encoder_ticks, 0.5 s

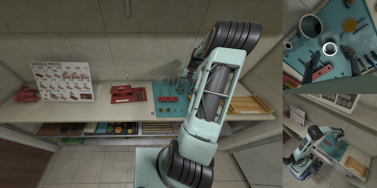R joints 19 39 -2 86 1 55 -1, 551 -194 62, -1 0 -100, -34 -94 0, 80. Torso joints 283. Base. Camera -2 136 616, 65 1 -76, 2 -100 0
2267,2490,2028,3031,2062,2675,2031,80,283,0,0,2048

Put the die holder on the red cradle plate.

2267,2513,2029,3042,2064,2642,2030,80,283,0,0,2048
